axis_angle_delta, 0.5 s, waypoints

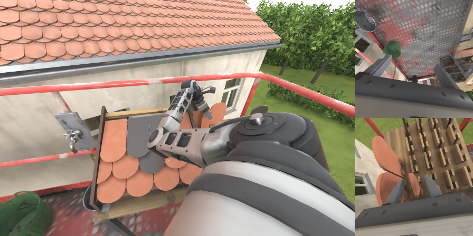R 280 -609 204, -38 -42 -82, -74 67 0, 52. L 365 425 402, 29 25 -93, -36 92 14, 110. Base. Head -53 37. Camera 92 -70 592, 48 -64 -61, -80 -60 0

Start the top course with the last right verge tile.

right position: 0.0 0.0 -1.5; rotation: -0.66 -0.62 0.42 0.1; gripper: 1.2
left position: 0.0 0.0 0.0
base: 0.0 0.0 0.0
head: 0.2 0.0
